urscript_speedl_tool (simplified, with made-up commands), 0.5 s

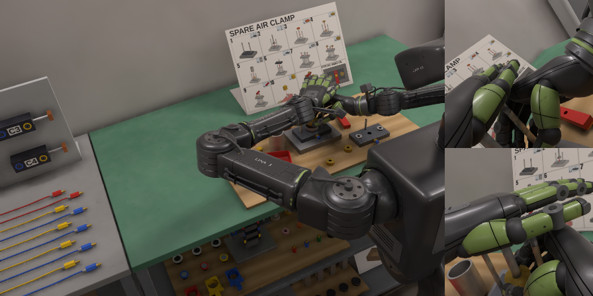R 178 822 1114, -83 52 -20, -34 -20 92, 23, tips 17 26 124, 21 59 124, 3 70 125, -12 63 121, -28 63 109. L 209 807 1141, 22 87 45, -31 50 -81, 29, tips 56 -104 74, 27 -143 97, 4 -153 102, -17 -145 97, -40 -123 85. Base. Camera 910, -8 63 77, 99 12 0

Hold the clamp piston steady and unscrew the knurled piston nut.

right: speedl(in_tool([0.002, 0.005, -0.001, 0.63, 0.15, -0.40]), a=5)
right: rq_move(231)
right: set_thumb([-0.005, -0.013, 0.007])
right: set_index([0.001, 0.009, 0.003])
right: set_middle([0.000, 0.006, 0.003])
right: set_ring([0.000, 0.003, -0.001])
right: set_little([0.000, 0.000, 0.000])
left: speedl(in_tool([0.000, 0.000, 0.000, 0.00, 0.00, 0.00]), a=5)
left: rq_move(177)
left: set_thumb([0.000, 0.000, 0.000])
left: set_index([0.000, 0.000, 0.000])
left: set_middle([0.000, 0.000, 0.000])
left: set_ring([0.000, 0.000, 0.000])
left: set_little([0.000, 0.000, 0.000])
set_base([0.000, 0.000, 0.000])
